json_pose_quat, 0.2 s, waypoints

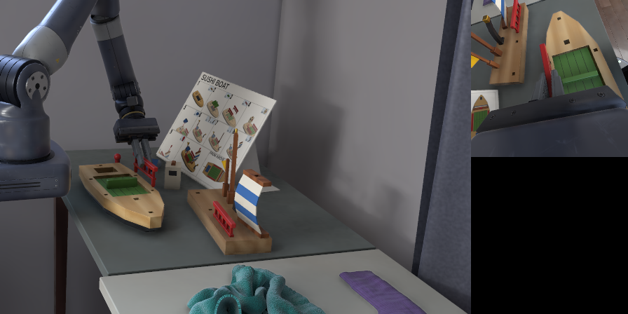R 390 52 108, 3 -73 -68, -100 -4 0, 11. Base. Camera -253 -1737 689, 43 86 -28, 90 -43 8
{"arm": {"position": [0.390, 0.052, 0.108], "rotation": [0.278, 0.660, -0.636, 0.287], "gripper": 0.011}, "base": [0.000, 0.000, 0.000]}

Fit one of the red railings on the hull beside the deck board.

{"arm": {"position": [0.391, 0.051, 0.106], "gripper": 0.000}}
